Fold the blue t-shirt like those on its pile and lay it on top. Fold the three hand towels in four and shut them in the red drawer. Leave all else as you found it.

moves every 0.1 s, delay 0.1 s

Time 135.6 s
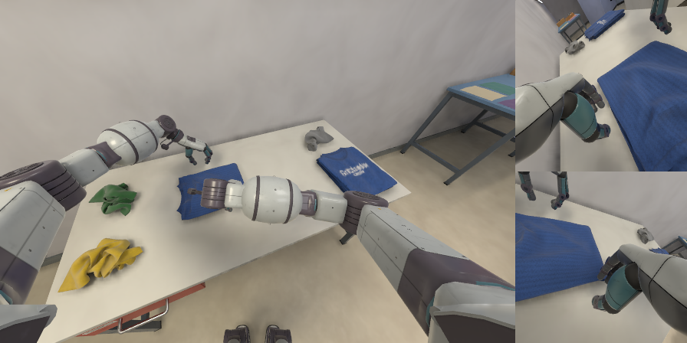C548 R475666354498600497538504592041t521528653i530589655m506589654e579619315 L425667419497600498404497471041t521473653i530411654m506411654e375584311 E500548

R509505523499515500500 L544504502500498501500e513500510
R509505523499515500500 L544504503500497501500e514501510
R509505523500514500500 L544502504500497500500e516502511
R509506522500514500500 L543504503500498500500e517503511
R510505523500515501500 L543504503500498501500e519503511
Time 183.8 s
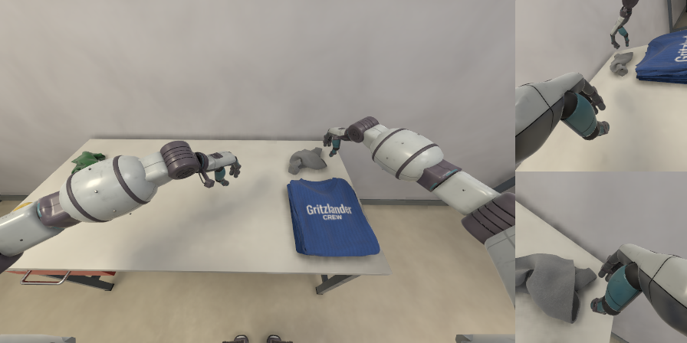C548 R597653429499600508493492599052t521522654i530595654m506595655e639590291 L473635363508599511443514419028t522466653i530418654m506418654e355594277 E500548

R477502517494505500500i500496500m500496500
R473502521492506500500t500505499m500499500
R472502522492507500500t500500499i500501500
R474503520492508499500i500499500m500499500
R475505517492508499500t500498500m500499500
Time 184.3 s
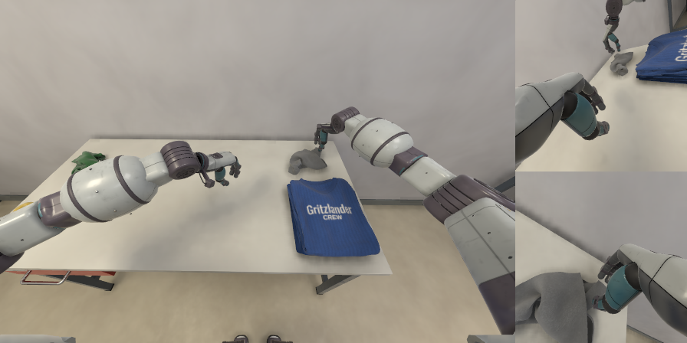C548 R584654439498600496504504600043t521527653i530591654m506591655e625591305 L473636363508599511443514419028t522466653i530418654m506418654e355594276 E500548

R476507516492507500500
R477514514492506500500
R479520512492506500500
R484519509494505500500
R489514506496503500500
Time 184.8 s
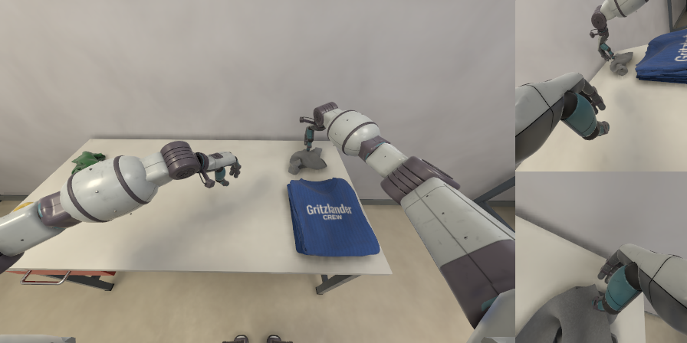C548 R572661446496598480516520597043t521526653i530590654m506590655e603590320 L473636363508599511443514419028t522466653i530418654m506418654e355594277 E500548

R496507502
R499502500
hold
hold
R500504499
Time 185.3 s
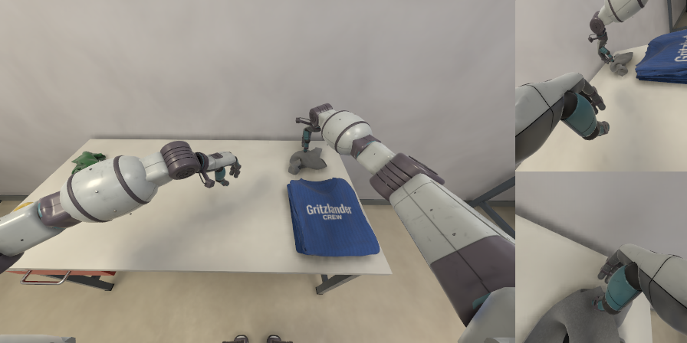C548 R570663447496597478517522596043t521526653i530590654m506590655e596590323 L473636363508599511443514419028t522466653i530418654m506418654e355594277 E500548

R500507498
R501509498
R501508498
R501508497e502501499
R501508497e503501499
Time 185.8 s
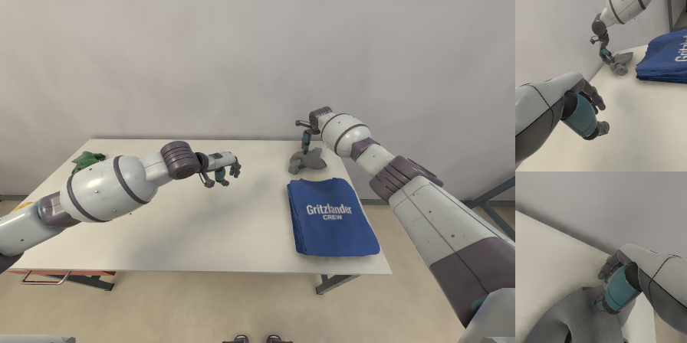C548 R570667446496597478517522596043t521526653i530590654m506590655e597592322 L473636363508599511443514419028t522466653i530418654m506418654e355594277 E500548

hold
hold
hold
R500501500
hold
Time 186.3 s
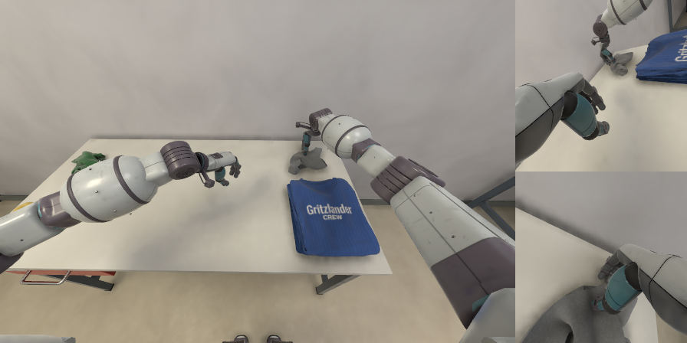C548 R571668445496597478517522596043t521526653i530590654m506590655e597592322 L473636363508599511443514419028t522466653i530418654m506418654e355594277 E500548

R500501499t500503500i500497500m500496500 L500500500
R499500498t500504500i500496500m500495500
R499500497t500504500i500496500m500495500
R499500497t500504500i500496500m500495500
R500501497t500503500i500496500m500495500
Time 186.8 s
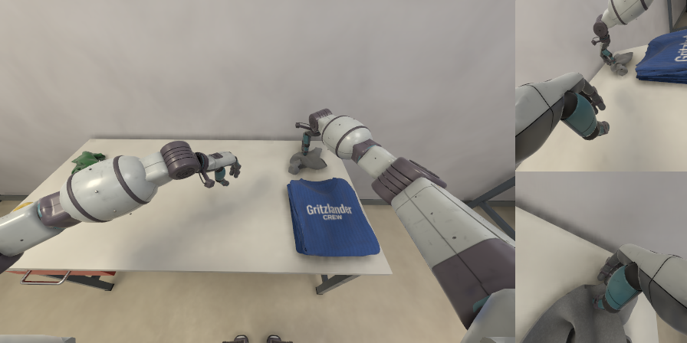C548 R570668444496597478517522596035t521530653i530586654m506584655e598592321 L473636363508599511443514419028t522466653i530418654m506418654e355594277 E500548

R500501497t500503500i500496500m500495500
R500500498t500503500i500496500m500495500
R500499498t500503500i500496500m500495500
R500500498t500503500i500496500m500495500
Rt500504500i500496500m500495500
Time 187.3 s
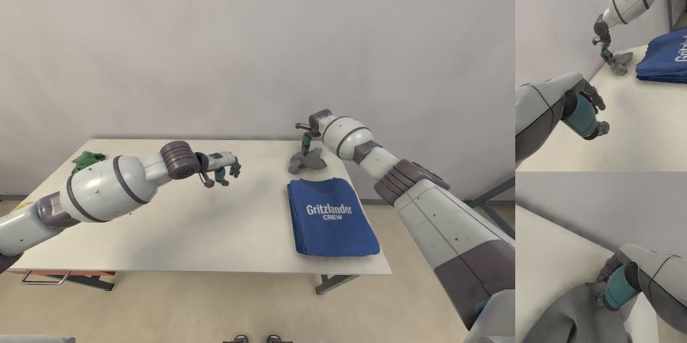C548 R570668443496597478517522596023t521535653i529579654m506576655e600593320 L473636363508599511443514419028t522466653i530418654m506418654e355594277 E500548

Ri500496500m500495500
Rt500504500i500496500m500494500
Rt500504500i500495500m500494499
Rt500504500i500495500m500494499
Rt500505500i500495500m500495500
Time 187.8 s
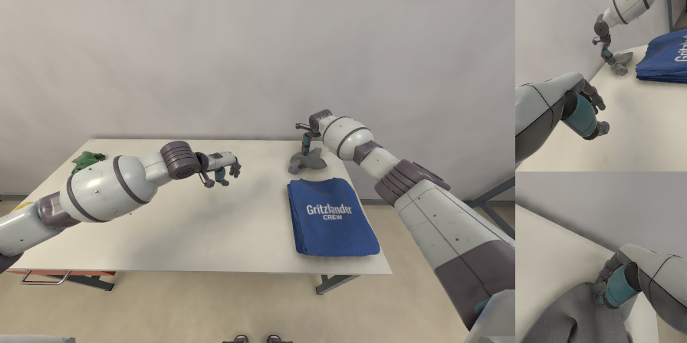C548 R570669443496597478517522596011t521539653i529573655m506568654e600593320 L473636363508599511443514419028t522466653i530418654m506418654e355594277 E500548

Rt500505500i500495500m500495500
Rt500506500i500495500m500495500
Rt500506500i500494500m500495500
Rt500508499i500494499
Rt500503499i500493499
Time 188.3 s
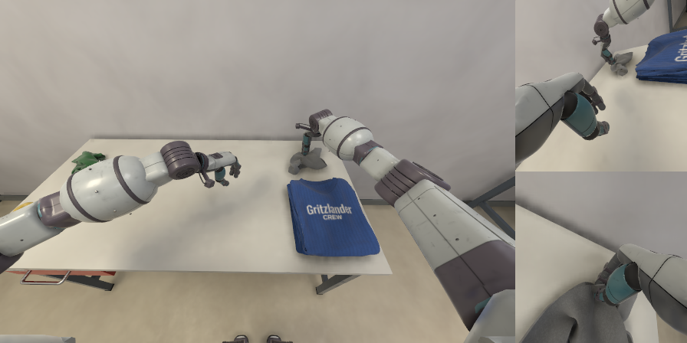C548 R570668443496597478517522596002t521542654i530567655m506563656e600593320 L473636363508599511443514419028t522466653i530418654m506418654e355594277 E500548

R500500500t501517495i500490497m500494497
R500496499501500500500t503531489i499482492m501490494
R500492498502500499500t505542482i499475488m501486492
R500486497504500499500
R500482496505500499500
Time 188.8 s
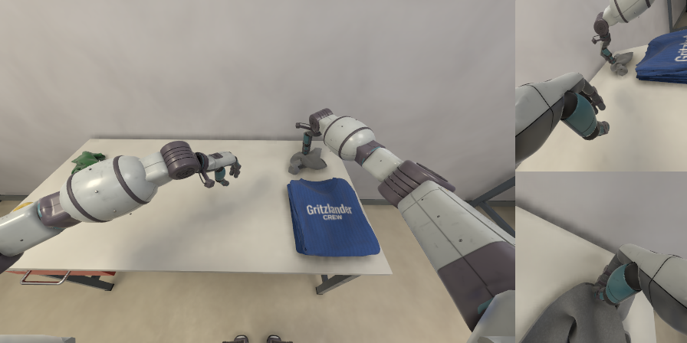C548 R570666442497598480518520596000t521544654i529563655m504559654e602593319 L473636363508599511443514419028t522466653i530418654m506418654e355594276 E500548

R500480495504501500500t505540482
R499481495504500500500
R499481494504500499500
R498481494503500499500
R497481493503500500500e514494495
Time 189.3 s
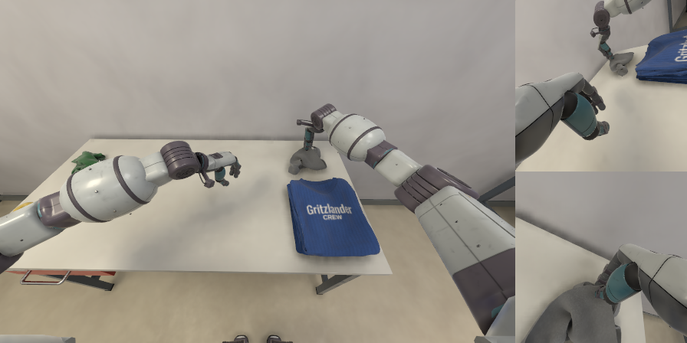C548 R570655440498599489518511598000t521545654i529564655m504559654e611592314 L473636363508599511443514419028t522466653i530418654m506418654e355594277 E500548

R497481493503500500500
R497482492503500499500
R496482492503500499500
R497486493503500500500
R497490495
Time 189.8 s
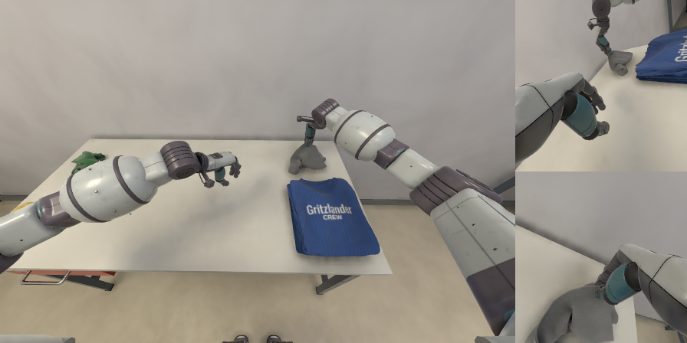C548 R568645436499600496518504598000t521545654i529564655m504559654e618590311 L473635363508599511443514419028t522466653i530418654m506418654e355594277 E500548

R499495497
R500498500500500500500
hold
hold
hold
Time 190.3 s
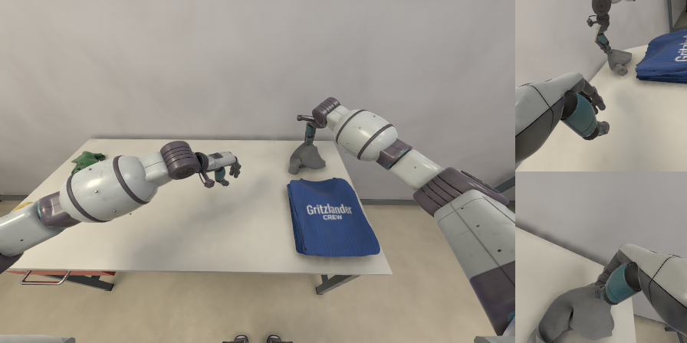C548 R568643435499600497518504598000t521545654i529564655m504559654e620590309 L473635363508599511443514419028t522466653i530418654m506418654e355594277 E500548

hold
R500499499
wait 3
R496491500501499500500 L495499496501500500500
R492480499503499500500 L488498492502500499500
R488468498506498499500 L481497488502500498500
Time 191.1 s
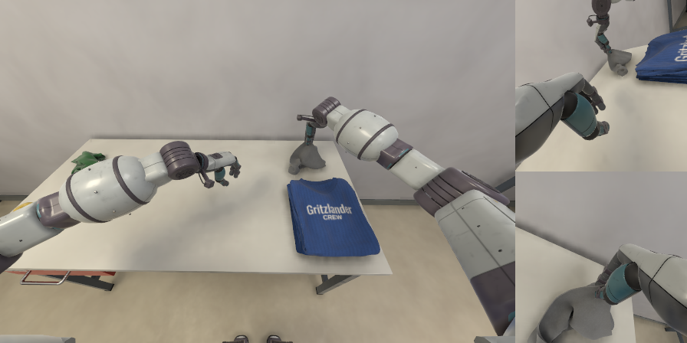C548 R567642434499600497518503598000t521545654i529564655m504559654e620589309 L472635362508599512443514419028t522466653i530418654m506418654e354593275 E500548

R483461496507497499500e507489500 L477496485503500498500
R482458496507497499500e507488501 L477496484503501498500
R482458496507498499500e505489502 L478495485503501497500
R482461496507498499500e503491502 L479496486503500497500
R481459496508497499500e502490502 L480494486503500497500
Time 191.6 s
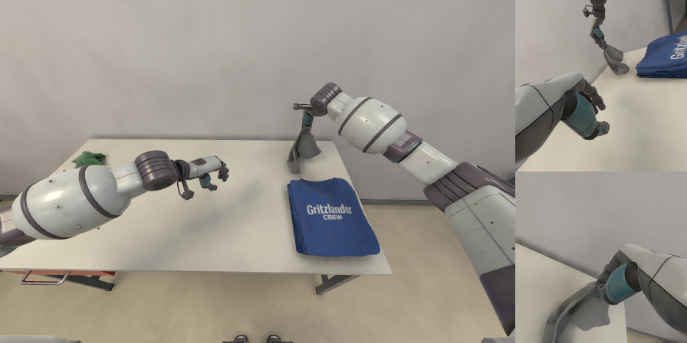C548 R559622433501600510514490599000t521545654i529564655m504559654e624584309 L461633355512598517443521421028t522466653i530418654m506418654e343585262 E500548

R481459495508497499500e501490503 L481495486502500498500
R480461494507497499500e500491504 L482494487502500498500
R479461494507498499500e499492506 L483493488503500497500
R478460494507498500500e497491506 L484492488503500497500
R478461492507498500500e496491506 L485492487503500498500
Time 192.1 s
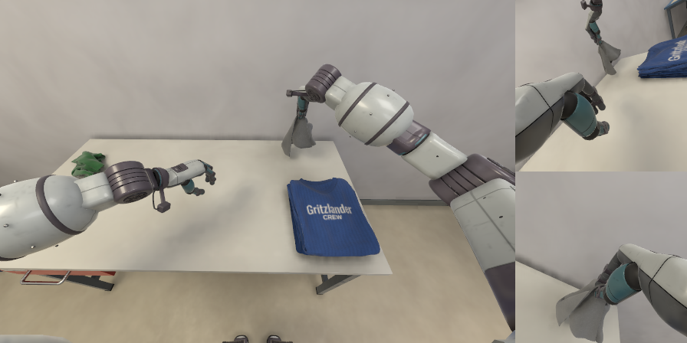C548 R548600431502597524509475597000t521545654i529565655m504559654e624579311 L451629349516596523444528422028t522466653i530418654m506418654e335573248 E500548

R478459491507498499500e496490507 L485491488503500498500
R477462490507498499500e495491508 L486491488503500498500
R477462489507498500500e494491508 L487490489503500497500
R477461489507498500500e494490507 L488490490503500497500
R477463487507498499500e493490508 L489490490503500498500
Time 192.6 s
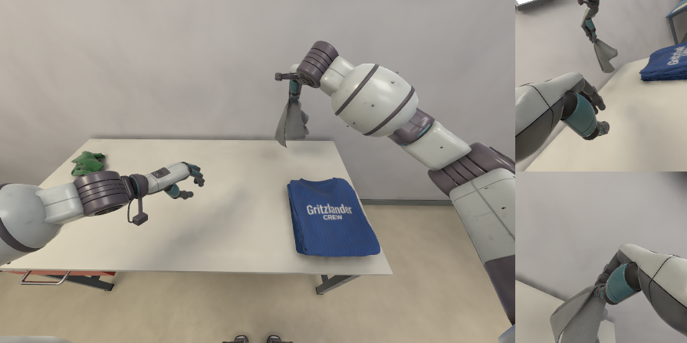C548 R536578427501593538505462593000t521546654i529565655m503560654e622574315 L443624342520594529446535424028t522466653i530418654m506418654e330559236 E500548

R477464486507498499500e493490508 L490489491503501498500
R478465486507498500500e493491508 L490490492503500497500
R479466485507498500500e494491507 L491490493503500497500
R480468483506498500500e494491506 L493491492503500498500
R481468480506498500500e494491506 L493489493504500498500
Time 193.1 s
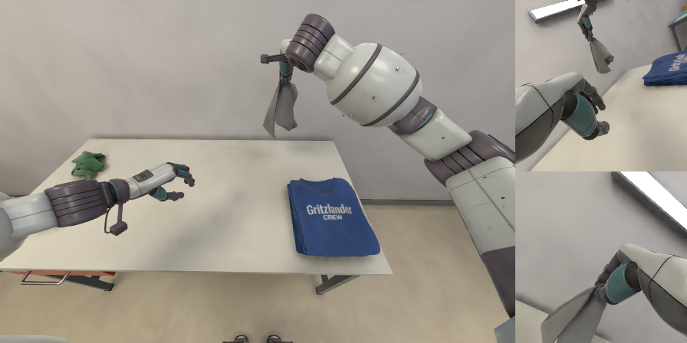C548 R524559419500587550501450587000t521546654i529565655m503560654e618569319 L438618338525591534448542426028t522466653i530418654m506418654e328545229 E500548

R481469478507498500500e495491505 L493489493504500497500
R481471475507497500500 L494491493503500497500
R481469472507497500500 L494490494503500497500
R482472469506498500500 L494490495503500498500
R482472467506498500500e494490506 L495489495503501498500
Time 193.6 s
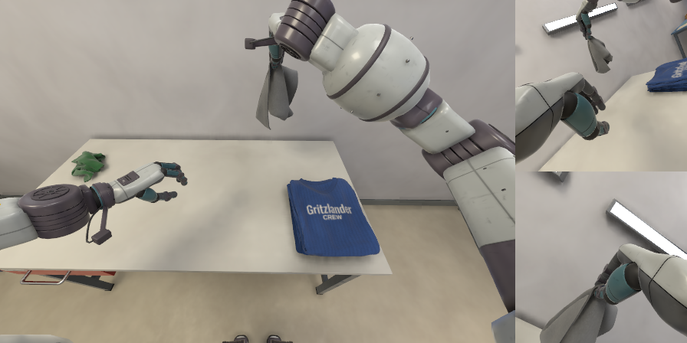C548 R514542407498580560497440580000t521546654i529565655m503560654e615565322 L434613335529587541450550429028t522466653i530418654m506418654e328536222 E500548

R482472465507498500500e494488506 L496489495504500497500
R483475465506498500500e493489506 L497490496504500497500
R487480471505498500500e493491506 L498492497503500498500
R491485479504499500500e495493505 L499495498
R495494490e497497503 L500498500501500499500
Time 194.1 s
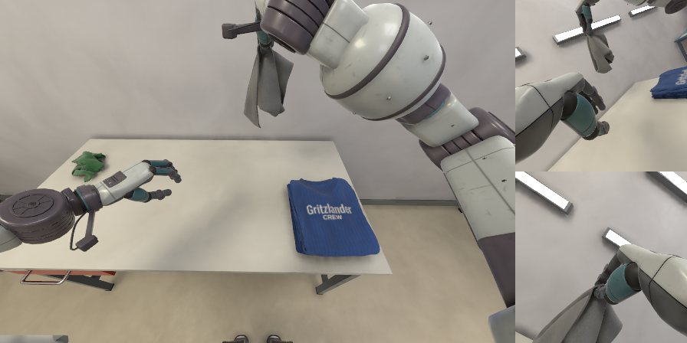C548 R505527390495572570495430571000t521546654i529565655m503560654e612560325 L433607333533582546452557433028t522466653i530418654m506418654e329534215 E500548

hold
hold
R500501500 L500500500
hold
E500496
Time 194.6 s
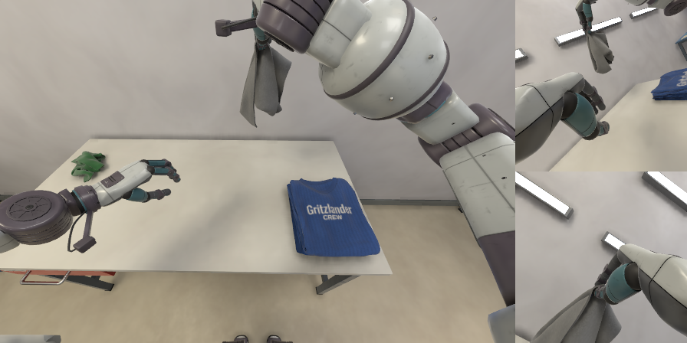C548 R503526387495571570495429571000t521546654i529565655m503560654e611559325 L433606333533582547453558434028t522466653i530418654m506418654e328534214 E500548

E500477
E500451
E500432
E500434
E500455
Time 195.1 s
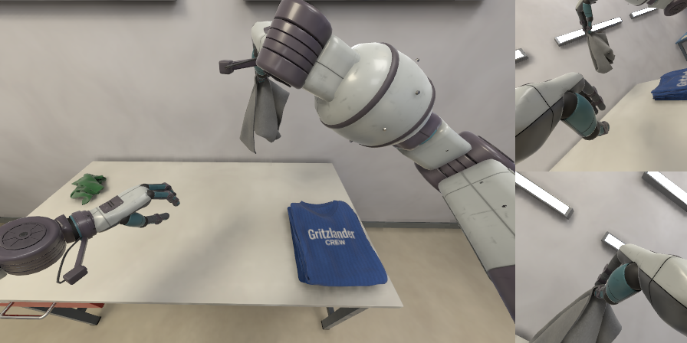C539 R503529386495571570495429571000t521546654i529565655m503560654e611562324 L433609331533582547453558434028t522466653i530418654m506418654e328537212 E500539

hold
hold
hold
hold
hold
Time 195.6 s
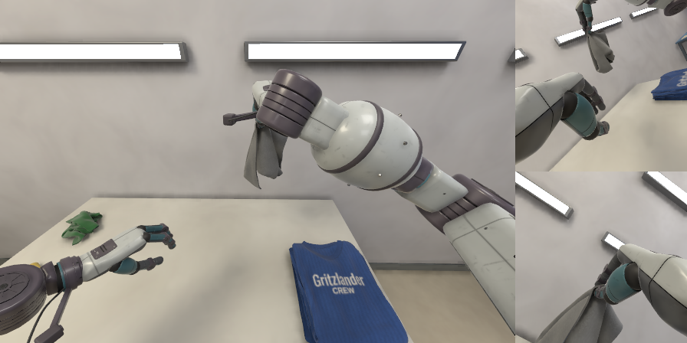C530 R503532385495571570495429571000t521546654i529565655m503560654e611565323 L433612330533582547453558434028t522466653i530418654m506418654e328540211 E500530

hold
hold
hold
hold
hold
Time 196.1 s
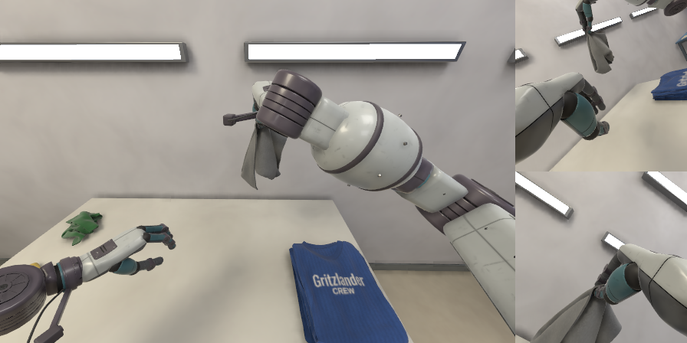C530 R503532385495571570495429571000t521546654i529565655m503560654e611565323 L433612330533582547453558434028t522466653i530418654m506418654e328541211 E500530

hold
hold
hold
hold
hold
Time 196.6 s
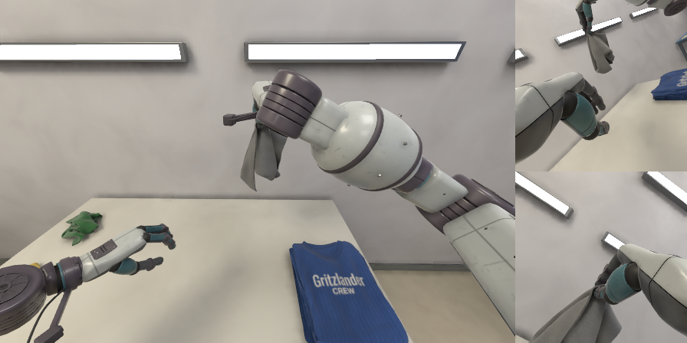C530 R503532385495571570495429571000t521546654i529565655m503560654e611565323 L433612330533582547453558434028t522466653i530418654m506418654e328541211 E500530

hold
hold
hold
hold
hold
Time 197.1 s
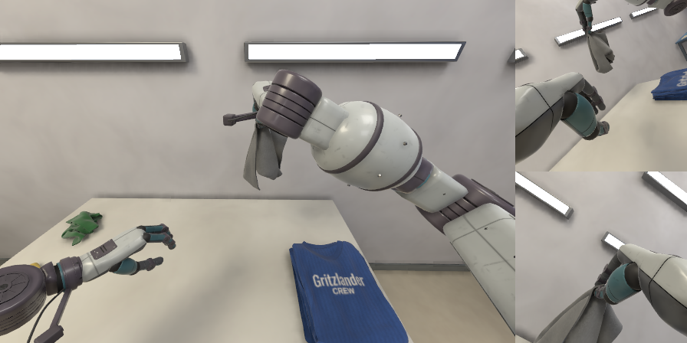C530 R503532385495571570495429571000t521546654i529565655m503560654e611565323 L433612330533582547453558434028t522466653i530418654m506418654e328541211 E500530

hold
hold
hold
hold
hold
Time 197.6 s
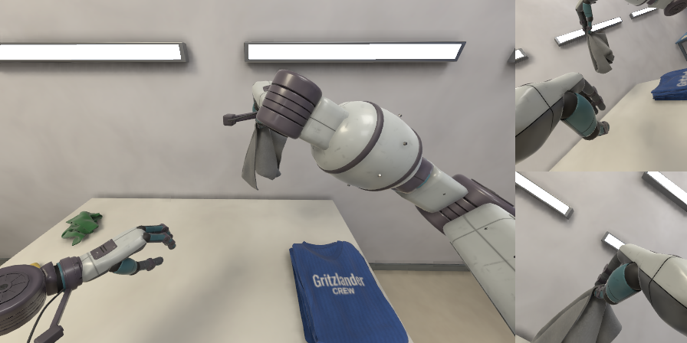C530 R503532385495571570495429571000t521546654i529565655m503560654e611565323 L433612330533582547453558434028t522466653i530418654m506418654e328541211 E500530

hold
hold
hold
hold
hold
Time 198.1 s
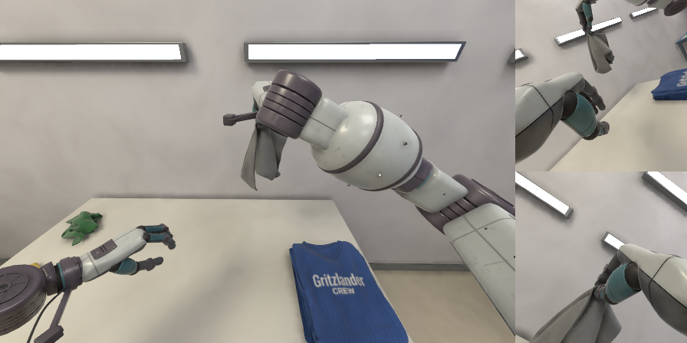C530 R503532385495571570495429571000t521546654i529565655m503560654e611565323 L433612330533582547453558434028t522466653i530418654m506418654e328541211 E500530

hold
hold
hold
R498500501 L502500509502500503500t500502500i500498500m500498500
R496500503500501500500 L505499519504499506500t500506500i500494500m500494500
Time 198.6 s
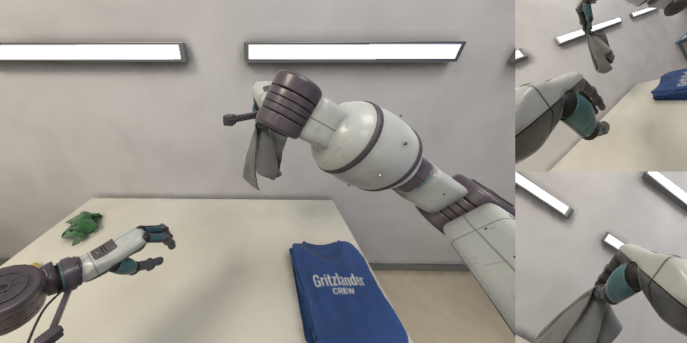C530 R503532385495571570495429571000t521546654i529565655m503560654e611565323 L433612330533582547453558434028t522466653i530418654m506418654e328541211 E500530

R494500505500502500500 L509498528507498509500t500509500i500491500m500491500
R493500507500502500500 L512498534509498512500t500510500i500490500m500489500
R491500507500502500500 L514497536510498513500t500511500i500489500m500489500
R491500506500502500500 L516496534510498514500t500509500i500492500m500492500
R491500506501503500500 L518495531510497514500
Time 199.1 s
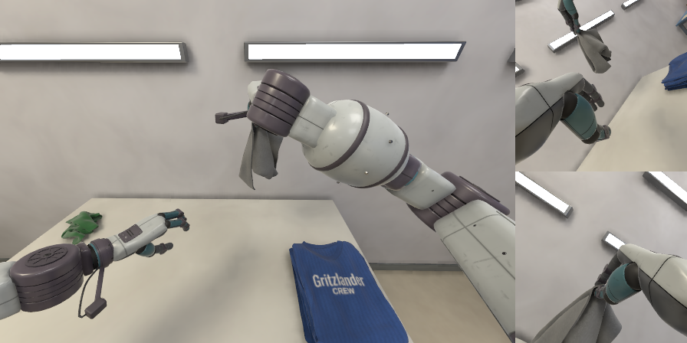C530 R500532387497571570497430571000t521546654i529565655m503560654e606564325 L437611345518580558444556439052t521478653i530406654m506405654e328552227 E500530

R492500506501503500500 L520496528511497514500m500498500
R492500506500502500500 L522495526511498514500
R492500507500502500500 L525494524511498514500
R492500507500503500500 L529494522511498514500
R492500506500503500500e489495505 L532494520511497514500
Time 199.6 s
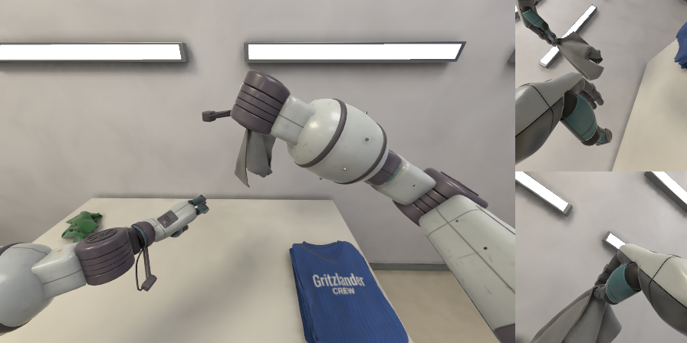C530 R496532391500571571500429571000t521546654i529564655m503560654e600564329 L447609361495570572432550447062t521483653i530401654m506401654e334573247 E500530

R491500506500502500500e490494505 L532493518511497514500
R492499506501502500500 L531494516511498514500
R492500507501502500500 L527495514511498514500
R492499507500503500500 L523495513511498514500e526520533
R491500506 L521496511510498514500e524516529
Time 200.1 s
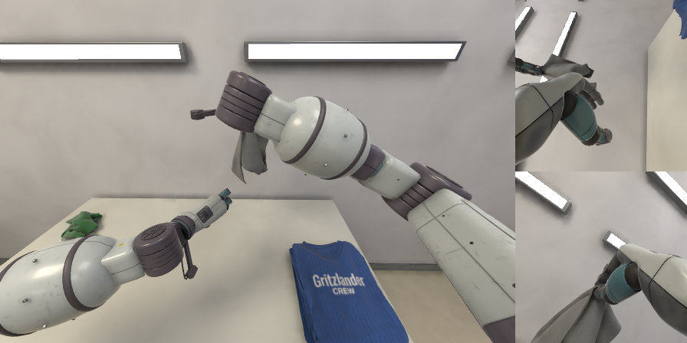C530 R491532394503570571503429570000t521546654i529564655m503560654e593562331 L462605371476551583422541453062t521483653i530401654m506401654e348592269 E500530

R491500506500502500500 L519497510510498513500e525516525
R491500506501503500500 L519497510510498513500e524515523
R491500506 L518498510510498514500e523514522
R492500507500502500500 L517498510510497514500e522512520
R492500507500503500500 L516498509510498514500e521510518
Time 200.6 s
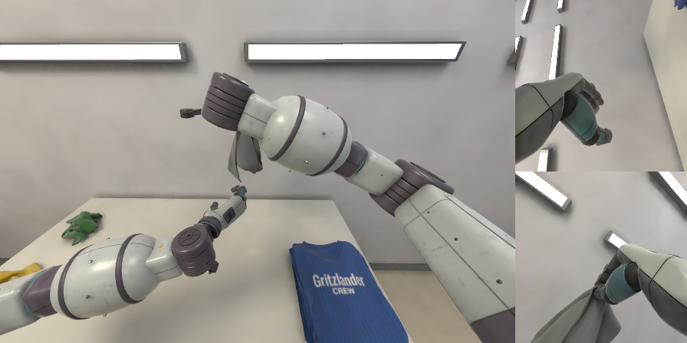C530 R487532398507571571506429570000t521546654i529564655m503560654e587560334 L472602377463527589415528456062t521483653i530401654m506401654e361600283 E500530

R492499506500503500500 L515497509510498514500e518508516
R491501506500502500500 L513500508510498513500e517508514
R491498506501502500500 L512499507510498513500
R492500506500503500500 L511500506510498514500
R492500507500503500500 L509499505510498514500
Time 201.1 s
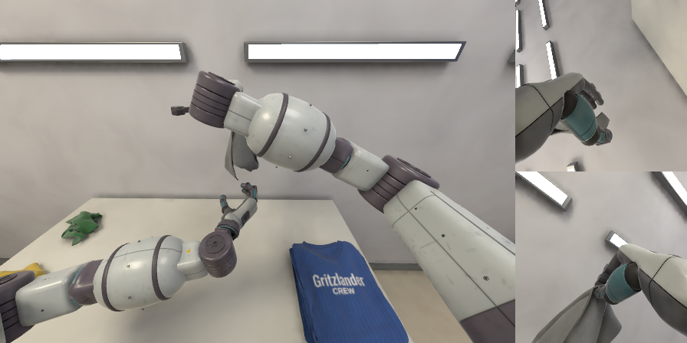C530 R482532401510571570510429570000t521546654i529564655m503560654e580559335 L479600382455499590411514456062t521483653i530401654m506401654e371605291 E500530

R491500506500502500500 L507499504510498513500
R493500505500502500500 L505500502508498511500
R494500503 L503500501506499508500
R497500502 L502500500503500505500
hold
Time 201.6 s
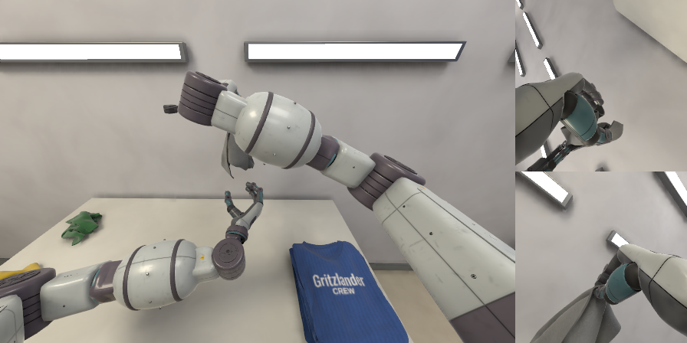C530 R479532404513571569513430570000t521546654i529564655m503560654e574558337 L483599384455475586411501454062t521483653i530401654m506401654e375607294 E500530

L500500500500500500500
hold
L500500500
hold
hold
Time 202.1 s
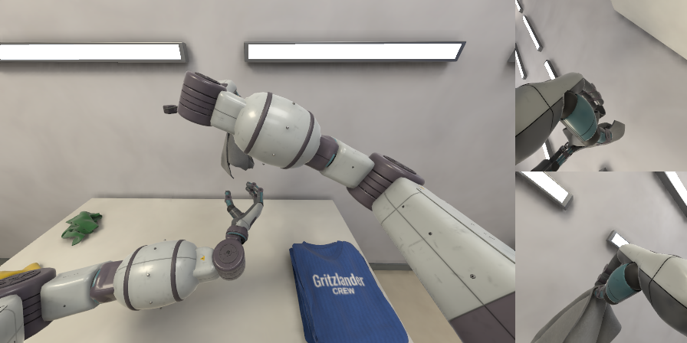C530 R478532405513571569513429570000t521546654i529564655m503560654e574558337 L483599384456474586411500454062t521483653i530401654m506401654e375607294 E500530

L500499499
hold
hold
hold
hold
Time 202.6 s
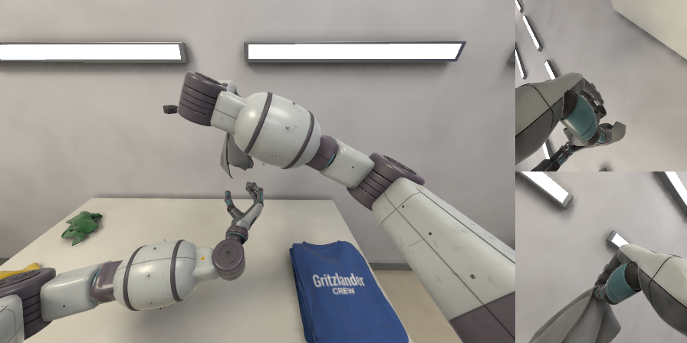C530 R478532405513571569513429570000t521546654i529564655m503560654e574558337 L483599384456474586411500454062t521483653i530401654m506401654e375607294 E500530

hold
hold
hold
hold
hold
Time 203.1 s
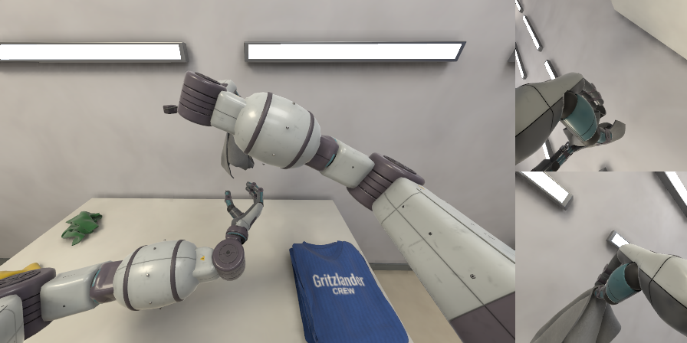C530 R478532405513571569513429570000t521546654i529564655m503560654e574558337 L483599384456474586411500454062t521483653i530401654m506401654e375607294 E500530

hold
hold
hold
hold
hold
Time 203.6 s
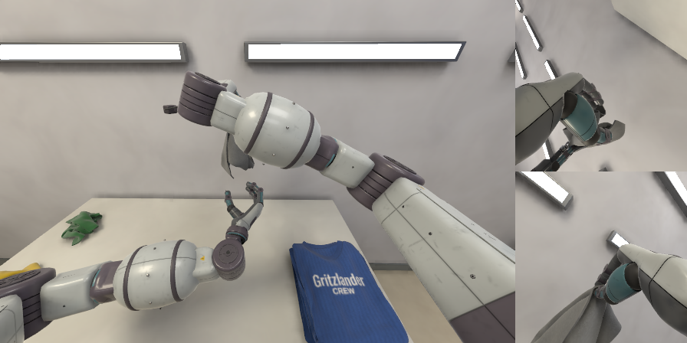C530 R478532405513571569513429570000t521546654i529564655m503560654e574558337 L483599384456474586411500454062t521483653i530401654m506401654e375607294 E500530

hold
hold
hold
hold
hold
hold
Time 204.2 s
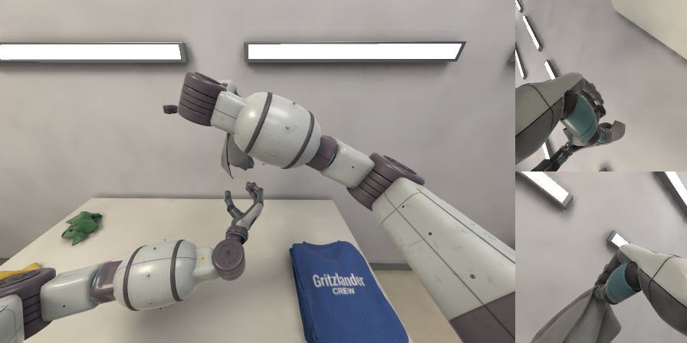C530 R478532405513571569513429570000t521546654i529564655m503560654e574558337 L483599384456474586411500454062t521483653i530401654m506401654e375607294 E500530

hold
hold
L498499504t500496500i500503500m500503500e499495503
L496497509t500494500i500505500m500505500
L494495514i500505500
L492494517t500496500i500505500m500505500
